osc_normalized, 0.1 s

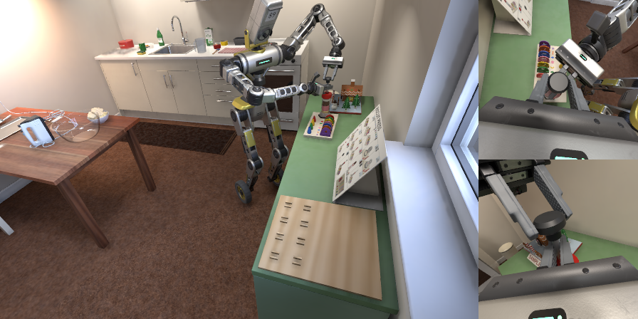R 394 272 211, 11 98 -17, 99 -11 0, 9. L 390 258 266, 31 -59 -74, -89 -46 0, 38. Base. Camera 1455 -912 831, -73 36 -59, 50 86 -10

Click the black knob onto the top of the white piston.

[0.000, 0.000, -0.005, 0.008, 0.001, 0.000, 0.26, 0.000, 0.000, -0.005, 0.005, -0.002, 0.001, -0.02, 0.000, 0.000, 0.000]
